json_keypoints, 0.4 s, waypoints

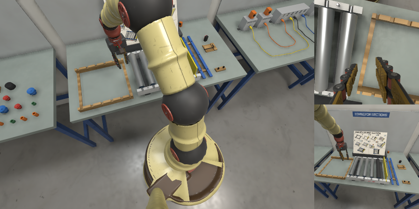R 643 -75 209, 3 -1 -100, 14 99 -1, 40. Base. Camera 28 152 901, 34 -28 -90, -62 -78 0
{"arm": {"points": [639.8, -73.2, 328.6, 638.8, -104.4, 208.9, 646.9, -45.0, 208.4]}, "base": [0.0, 0.0, 0.000]}

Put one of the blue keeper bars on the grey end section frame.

{"arm": {"points": [642.8, -71.4, 328.6, 638.9, -101.5, 208.7, 646.5, -42.0, 208.5]}}
